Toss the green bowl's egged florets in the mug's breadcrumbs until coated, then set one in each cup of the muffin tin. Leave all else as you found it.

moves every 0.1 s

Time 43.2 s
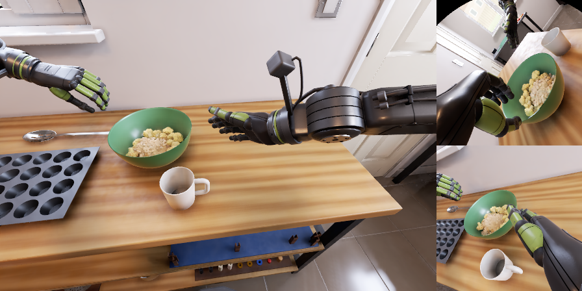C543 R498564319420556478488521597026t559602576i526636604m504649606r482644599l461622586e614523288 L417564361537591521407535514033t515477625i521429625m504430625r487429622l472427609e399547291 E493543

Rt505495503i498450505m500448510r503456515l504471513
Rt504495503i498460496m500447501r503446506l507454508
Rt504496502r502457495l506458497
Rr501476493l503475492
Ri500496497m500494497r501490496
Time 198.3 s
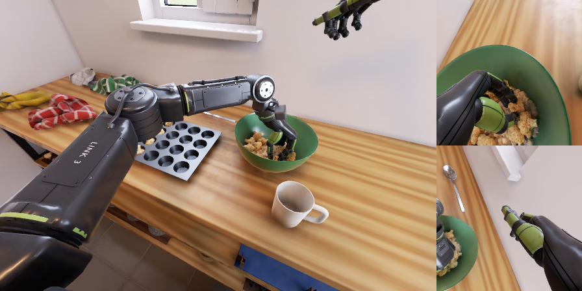C542 R573524366500600500475500597000t564596580i523581605m505584611r487578605l468569591e591513278 L547597348486596477402483486014t514469624i524440626m506440625r490460566l478461560e461547327 E515542

L500498499i500499500m500502500
L500498499t501495499i499503499m500501499l501500499
L499499499t501490498i500506499m500502499r500500497l501500498
Lt501492499i500505499m500501499l501500497
L499498500t501492498m500502499r500500497
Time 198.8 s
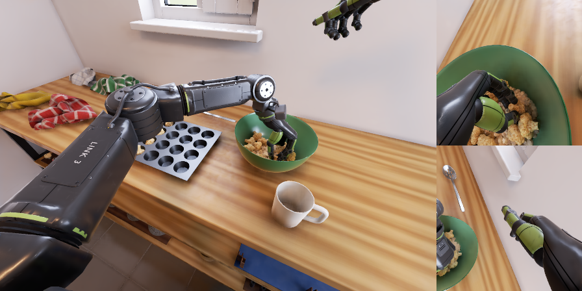C542 R573524366500600500475500597000t564596580i523581605m505584611r487578605l468569591e591513278 L548597348486596477402483486009t515466624i524442625m506442625r490460564l479461558e461547327 E515542

L499496500m500501499r500500497l501500497
L499493499t501494498i499504498m500503499r500500497
L499490499l501499498
L498487499i499505499m500502500r500500497l500500498
L494480499501499500500l500500498e495487499
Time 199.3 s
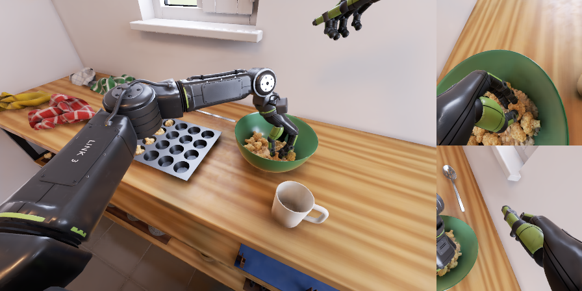C542 R573524366500600500475500597000t564596580i523581605m505584611r487578605l468569591e591513278 L547593348486596477402483486007t515465623i524442625m506443624r490460560l479461554e461545327 E515542

L488471499502497499500r500499497l500500498e486481499
L480465500502495499500m500502499l500499498e477479498
L472462501502494499500
L467462501503493499500
L463466500503492500500t500494499i499505498r500499499l500499499
